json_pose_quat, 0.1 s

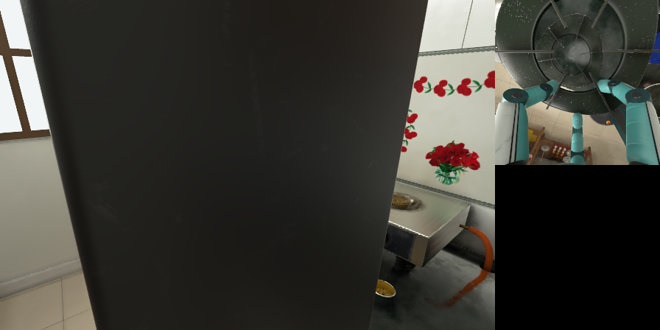R 557 -351 182, 4 -11 -99, -99 14 -6, 69, tips 0 -42 152, 38 22 152, -37 22 152. Base. Camera -236 101 503, 77 -57 -30, -60 -80 0
{"arm": {"position": [0.557, -0.351, 0.182], "rotation": [0.020, 0.652, -0.756, 0.055], "gripper": 0.069, "thumb": [0.000, -0.042, 0.152], "index": [0.038, 0.022, 0.152], "middle": [-0.037, 0.022, 0.152]}, "base": [0.000, 0.000, 0.000]}

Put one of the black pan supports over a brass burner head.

{"arm": {"position": [0.520, -0.377, 0.209], "rotation": [0.022, 0.617, -0.785, 0.055], "gripper": 0.054, "thumb": [0.000, -0.020, 0.146], "index": [0.010, 0.005, 0.142], "middle": [-0.011, 0.007, 0.143]}}
